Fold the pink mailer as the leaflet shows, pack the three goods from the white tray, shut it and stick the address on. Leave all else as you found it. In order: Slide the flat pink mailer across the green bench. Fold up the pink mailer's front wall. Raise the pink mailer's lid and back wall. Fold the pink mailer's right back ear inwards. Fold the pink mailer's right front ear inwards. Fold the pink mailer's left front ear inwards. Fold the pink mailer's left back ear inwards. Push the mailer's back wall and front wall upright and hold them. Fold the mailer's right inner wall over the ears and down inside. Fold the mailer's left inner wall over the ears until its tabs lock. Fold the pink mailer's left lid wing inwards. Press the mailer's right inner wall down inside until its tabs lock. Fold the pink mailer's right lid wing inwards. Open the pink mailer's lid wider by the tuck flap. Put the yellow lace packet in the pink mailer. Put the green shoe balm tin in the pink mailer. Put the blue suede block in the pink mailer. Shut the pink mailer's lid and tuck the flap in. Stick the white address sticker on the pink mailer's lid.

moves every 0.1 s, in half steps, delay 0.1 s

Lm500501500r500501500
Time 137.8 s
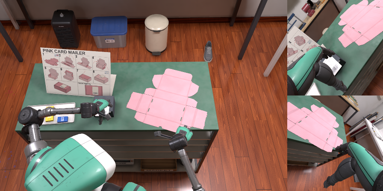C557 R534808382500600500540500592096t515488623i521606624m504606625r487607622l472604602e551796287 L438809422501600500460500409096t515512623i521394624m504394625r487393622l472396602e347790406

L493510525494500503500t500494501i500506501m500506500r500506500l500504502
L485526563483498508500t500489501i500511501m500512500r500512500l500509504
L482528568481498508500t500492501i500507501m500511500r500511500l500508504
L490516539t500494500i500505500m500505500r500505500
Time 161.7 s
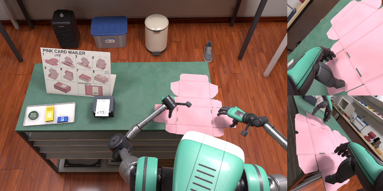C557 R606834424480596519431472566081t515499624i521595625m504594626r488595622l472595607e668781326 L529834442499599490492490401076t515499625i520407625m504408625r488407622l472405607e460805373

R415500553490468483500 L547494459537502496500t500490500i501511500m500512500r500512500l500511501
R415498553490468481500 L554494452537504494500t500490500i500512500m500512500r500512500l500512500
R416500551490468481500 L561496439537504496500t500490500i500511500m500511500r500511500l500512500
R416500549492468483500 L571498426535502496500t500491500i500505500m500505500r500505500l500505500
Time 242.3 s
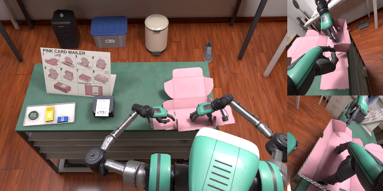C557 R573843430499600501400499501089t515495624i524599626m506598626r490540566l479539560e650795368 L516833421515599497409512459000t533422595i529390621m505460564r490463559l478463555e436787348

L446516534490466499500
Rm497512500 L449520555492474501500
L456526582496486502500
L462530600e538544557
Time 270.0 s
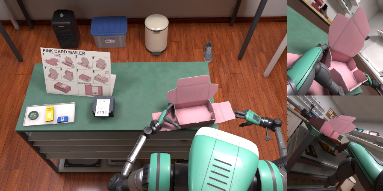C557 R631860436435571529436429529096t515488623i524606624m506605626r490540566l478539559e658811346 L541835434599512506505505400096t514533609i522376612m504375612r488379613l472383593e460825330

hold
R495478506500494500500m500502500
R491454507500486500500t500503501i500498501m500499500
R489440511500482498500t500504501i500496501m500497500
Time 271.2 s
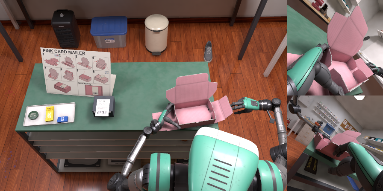C557 R621835439434575506426434506039t516527626i523579626m506581625r490540561l479540555e655801360 L541835434599512506505504400096t514533609i522374611m504375612r488379613l472383593e460825330

R441454503500476482500t499480499i501506499m500502500
R438462499502484486500t499478500i501512500m500510501r500501504e499484510
R438472493501494494500i500510500m500514501r500500502 Lt500498501i500503502l499499499
R443482491m500513500r500500501l500500501
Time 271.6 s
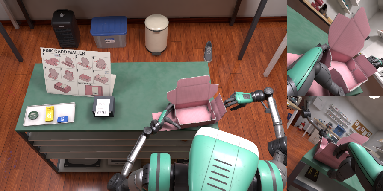C557 R610826439443582496418443495054t515513624i524582625m506580625r490540565l479539559e653797364 L541835434599513506505505400096t515533610i522378612m504375612r488379613l472383592e460825330

R445490492m500509500
R444494494500500498500
R446500494501500492500 Li500504503
R454510495501500488500m500501500
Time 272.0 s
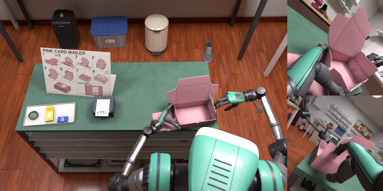C557 R599823437443582496418443494069t515506624i523588626m506592625r490540566l479539559e654799363 L541835433599513506505505400096t515533609i522377612m504375612r488379613l472383592e460825330

R462518496499500488500
R470526497499500488500m499500500
R476530497501500488500t500502500i500499500m500499500
R482528498501500488500m500496500e502498500
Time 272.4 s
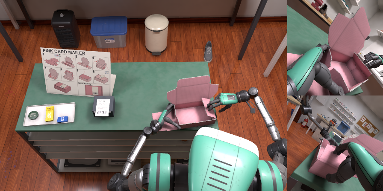C557 R591826436451587496413450494069t515506624i523587626m506592625r490540566l479539559e653800363 L541835433599513506505505400096t515533609i522376612m504375612r488379613l472383592e460825330

R486522498502500486500t500504500i500497500m500495500
R490516501502500484500m500495500
R494514501502502480500t500504500i500496500m500495500
R494512501500502480500t500503500m500495500
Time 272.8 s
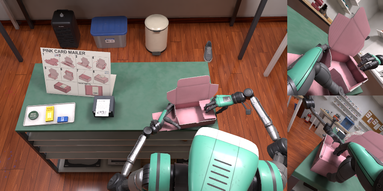C557 R589831436459591497409459494063t515509624i523584625m506588625r490540566l479539559e653799363 L541835433599513506505505400096t515533609i522376612m504375612r488379613l472383592e460825330

R496510502501500478500t500504500i500496500m500495500
R494510501501500478500t499500500i501500500m500499500
R494510501502500478500t500506500i500498500m500498500r500500499l500500499
R496510502502500480500t500506500i500498500r500501498l500501498
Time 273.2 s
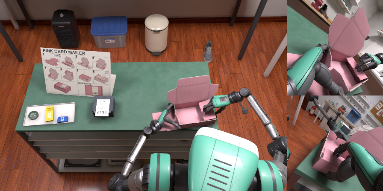C557 R588833436472596498404472494055t515512624i523581625m506584625r490540566l479539559e653797365 L541835433599512506505505400096t515533609i522376612m504375612r488379613l472383592e460825330

R496510502501500478500t500507500i500496500m500496500r500500497
R496514502501500472500t500506500i500496500m500495500l500501498 Li500506503
R494516501502500464500t500505500i500496500m500495500r500500498
R494516501503500460500t500505500i500496500m500495500
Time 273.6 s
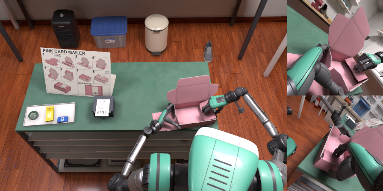C557 R587834436487599499401487494046t515519624i524578625m506581625r490540564l478540557e652794367 L541835433599512506505505400096t515533609i522376612m504375612r488379613l472383592e460825330

R494512501502498462500t500504499i500495499m500496499
R497510506504494468500t500504499i500495499m500496499
R501508508503490476500t500504499i500496500m500496500
R503508510502490482500
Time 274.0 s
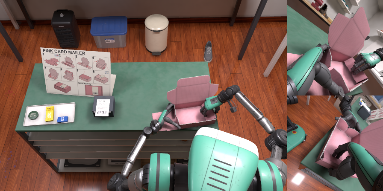C557 R587837436513599501401513492036t515524624i524573624m506576624r490540562l478540557e648791371 L541835433599513506505505400096t515533609i522376612m504375612r488379613l472383592e460825330

R503506512502490484500t500503500i500497500m500498500e482482516
R503504508501492490500t500503500i499496500m500498500
Rt500503500m500497500
R502502502i499496500 Li500505503
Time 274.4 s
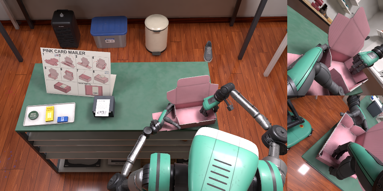C557 R588838438523597503404524485030t516527623i524571625m506573625r490540562l478540557e645788374 L541835434599512506505505400096t515533609i522376612m504375612r488379613l472383592e460825330

Rt500503500i500495500m500497500r500501499l501500499
Ri500495499
Rt500504499i500495499m500497499r500501498l500500498 Lt499497502
Rt500503499r499500497l500500498
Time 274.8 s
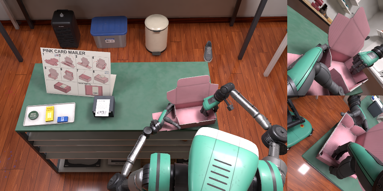C557 R588838438523597503404524485026t516529624i524569626m506570625r490541562l479540556e645788374 L541835434599513506505505400096t515533609i522376612m504375612r488379613l472383592e460825330

Rt500502500m500499500
Rt499500500i499498500m500500501r500500499
Rm500501501r500500501l500500501
R502498500t500501500i500499500r500500501l500500501 Lt500498501
R506494499t500498501i500499500m500500501r500499502l500500502
